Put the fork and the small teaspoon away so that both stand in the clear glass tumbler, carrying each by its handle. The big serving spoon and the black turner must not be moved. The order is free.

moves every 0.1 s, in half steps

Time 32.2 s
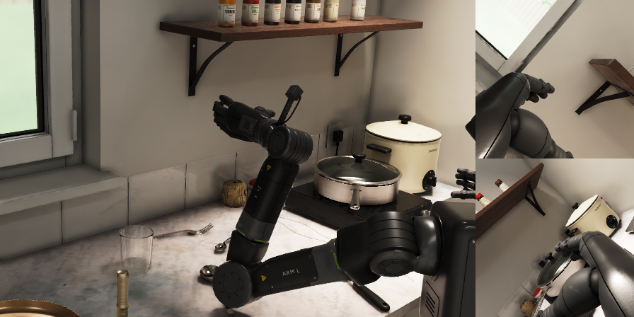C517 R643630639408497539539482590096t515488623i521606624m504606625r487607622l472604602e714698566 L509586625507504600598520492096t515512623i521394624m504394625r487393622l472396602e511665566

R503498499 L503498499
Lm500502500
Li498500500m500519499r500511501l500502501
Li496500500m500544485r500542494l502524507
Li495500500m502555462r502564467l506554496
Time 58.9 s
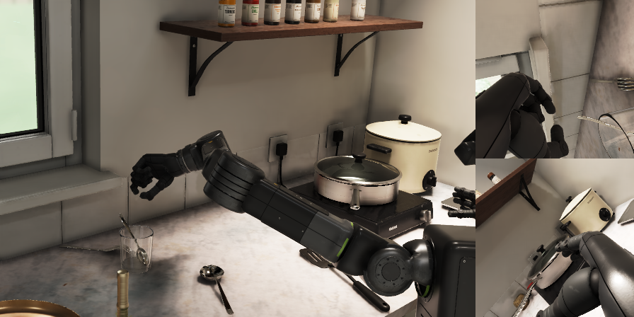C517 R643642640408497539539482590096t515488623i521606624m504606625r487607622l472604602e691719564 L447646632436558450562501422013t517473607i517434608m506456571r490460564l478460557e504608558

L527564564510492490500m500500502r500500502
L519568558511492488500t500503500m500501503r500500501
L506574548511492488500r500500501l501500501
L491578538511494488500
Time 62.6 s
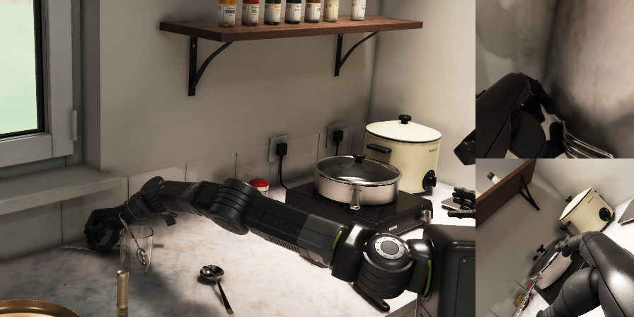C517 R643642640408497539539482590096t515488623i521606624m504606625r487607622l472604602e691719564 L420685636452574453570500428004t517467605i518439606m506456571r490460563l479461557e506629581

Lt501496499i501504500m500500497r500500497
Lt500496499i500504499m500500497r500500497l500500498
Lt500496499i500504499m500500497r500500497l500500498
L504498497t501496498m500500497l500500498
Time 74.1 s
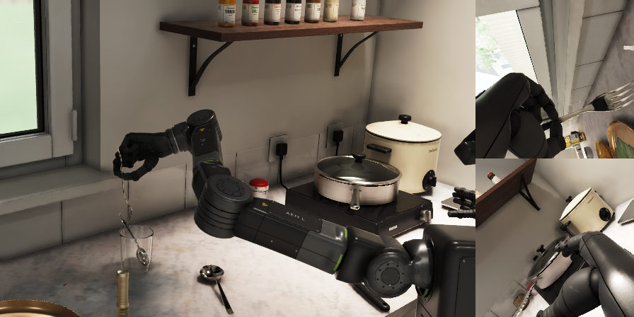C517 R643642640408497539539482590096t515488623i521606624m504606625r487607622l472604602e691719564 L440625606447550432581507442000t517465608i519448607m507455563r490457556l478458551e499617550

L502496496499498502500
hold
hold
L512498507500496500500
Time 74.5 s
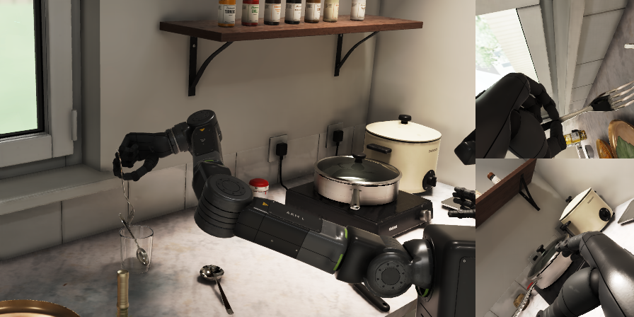C517 R643642640408497539539482590096t515488623i521606624m504606625r487607622l472604602e691719564 L440625606447549431582507443000t518465607i520448608m507455563r490457556l478458551e499617550

L524502515500490500500
L528516520500484500500
L526534516500482500500
L514556508500480500500
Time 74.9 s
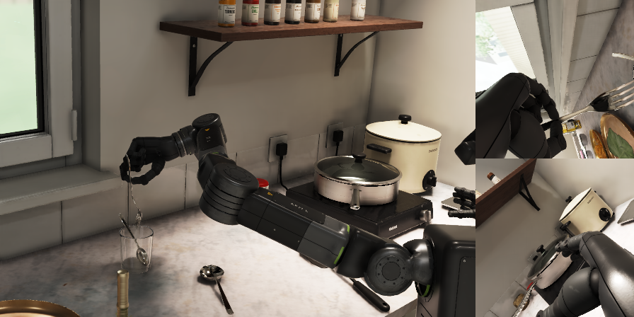C517 R643642640408497539539482590096t515488623i521606624m504606625r487607622l472604602e691719564 L445630610454549426587507451000t518465607i520448608m507455563r490457556l478458551e502613556

R501498498 L504568500501482498500
L497570496501488498500
L497564496
L500554496t502491494
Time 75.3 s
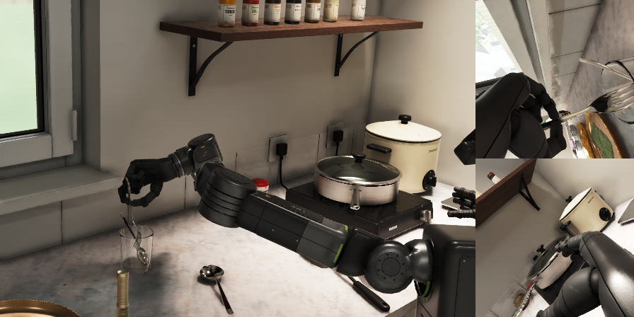C517 R643642640408497539539482590096t515488623i521606624m504606625r487607622l472604602e691719564 L445643610460550423590507458000t518465607i520448608m507455563r490457556l478458551e501616559

L500546496
L499534497
L501524498
L503510499
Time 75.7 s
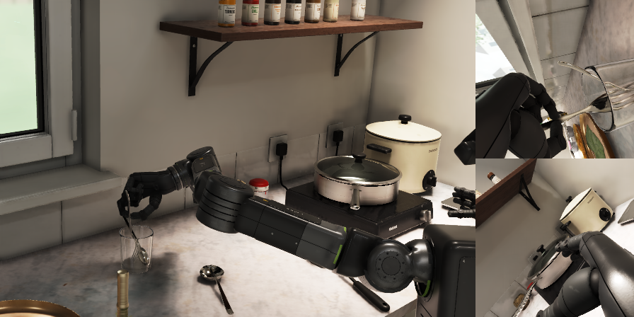C517 R643642640408497539539482590096t515488623i521606624m504606625r487607622l472604602e691719564 L444650609460550423590507457000t518465607i520448608m507455563r490457556l478458551e500619559

hold
hold
hold
Lt501496497i500502499
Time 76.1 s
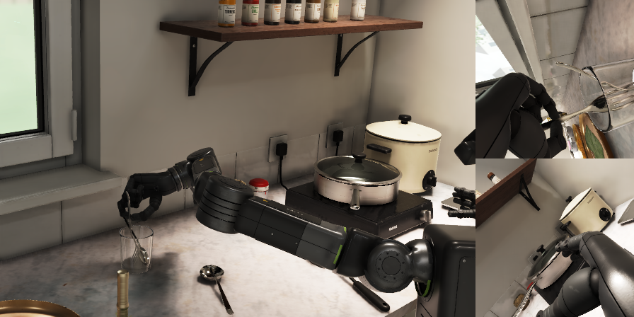C517 R643642640408497539539482590096t515488623i521606624m504606625r487607622l472604602e691719564 L444651609460550423590507457000t518465607i520448608m507455563r490457556l478458551e500620559

Lt499500500i500501500
Lt500501500i500499500
Lt500502500i500498500
Lt501503500i500497500
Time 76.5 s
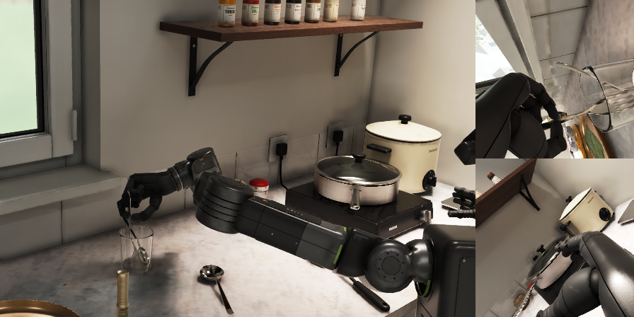C517 R643642640408497539539482590096t515488623i521606624m504606625r487607622l472604602e691719564 L444650609460550423590506457001t518466607i520447608m507455563r490457556l478458551e500620559

Lt500505500i499492500m500501503r500501502l500501502
L501498498t500506499i499489500m500502507r500503504l500501503
Lt499503499i498491500m500502507r500502506l501502506
Lt500501499m500501507r500501504l501501504
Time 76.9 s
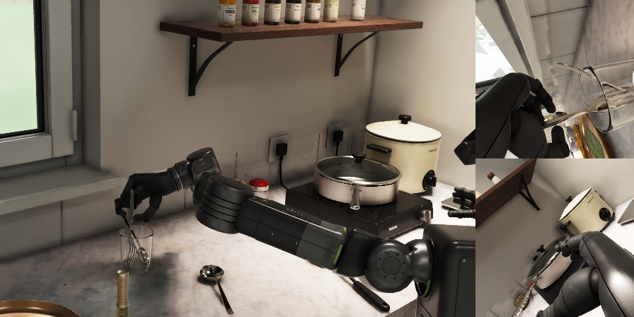C517 R643642640408497539539482590096t515488623i521606624m504606625r487607622l472604602e691719564 L444651609460550423590507457010t517472606i518436608m507457570r490460561l478460555e500620559

Lt500499500m500500505l500500503
L507486504t499505500i499494500r500500502l500500502
L513468518t499510501i499489500r500500502
L520444531t499511502i499489500r500500502
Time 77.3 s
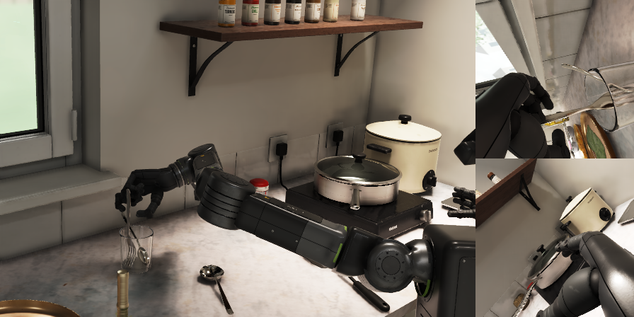C517 R643642639408497539539482590096t515488623i521606624m504606625r487607622l472604602e691719564 L445647612460550423590506457021t517478607i517428608m507457574r490460564l478460558e501618560

L524424540t498507500r500500502l501500501
L526410541t499503499r500500502
L525402538
L522404532l500501501
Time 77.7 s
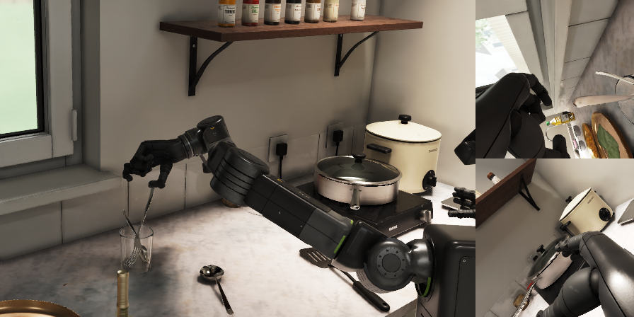C517 R643642640408497539539482590096t515488623i521606624m504606625r487607622l472604602e691719564 L450631619460550423590506457028t516483606i516423608m507457574r490460566l479460559e507608568

L516414525
L510438515
L505466507
hold
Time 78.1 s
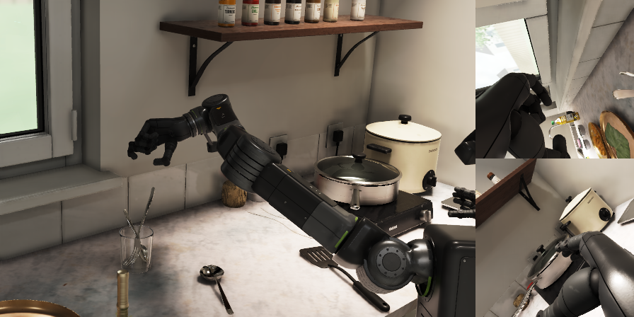C517 R643642640408497539539482590096t515488623i521606624m504606625r487607622l472604602e691719564 L452621623460550423590506457028t516483606i516423608m507457574r490460566l478461559e512603574

L502496496
L502496496
hold
hold
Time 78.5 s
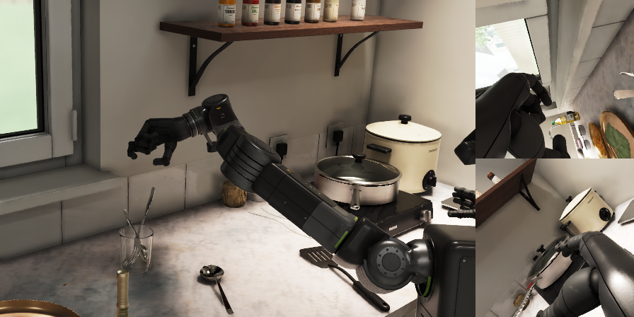C517 R643642640408497539539482590096t515488623i521606624m504606625r487607622l472604602e691719564 L451621623460550423590506457028t516483606i516423608m507457574r490460566l478461559e512603573

hold
hold
hold
hold
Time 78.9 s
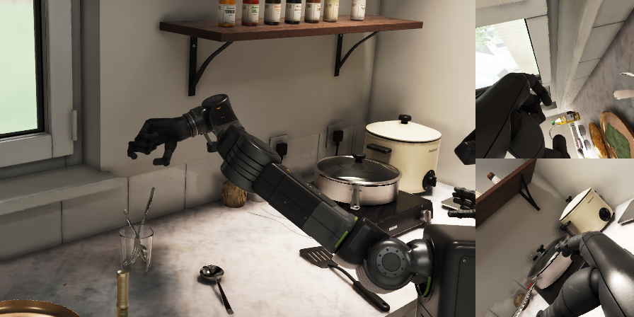C517 R643642640408497539539482590096t515488623i521606624m504606625r487607622l472604602e691719564 L451621623460550423590506457028t516483606i516423608m507457574r490460566l478461559e512603574

hold
hold
hold
hold
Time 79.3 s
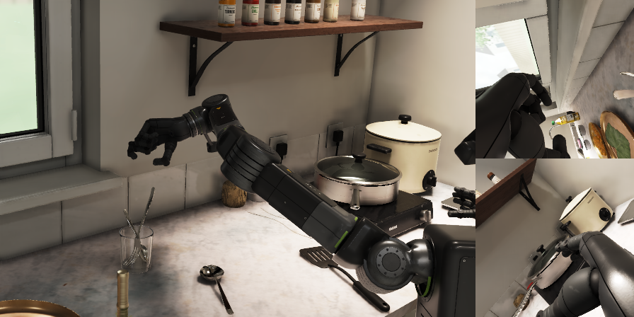C517 R643642640408497539539482590096t515488623i521606624m504606625r487607622l472604602e691719564 L451621623460550423590506457028t516483606i516423608m507457574r490460566l478461559e512603574

done
